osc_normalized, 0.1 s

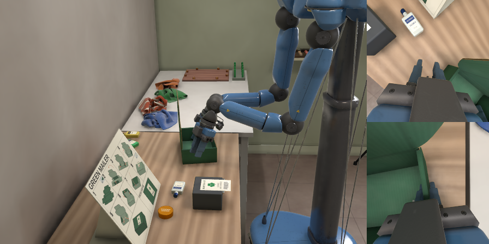R 534 -199 25, 53 1 -85, 2 -100 0, 13. L 544 133 107, 40 16 -90, 49 -87 6, 30. Base. Camera 617 1571 871, -2 -92 -39, -100 4 -4

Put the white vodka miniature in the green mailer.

[0.000, 0.000, 0.000, 0.000, 0.000, 0.000, 0.91, 0.050, 0.087, -0.015, -0.027, 0.022, 0.144, 0.37, 0.000, 0.000, 0.000]
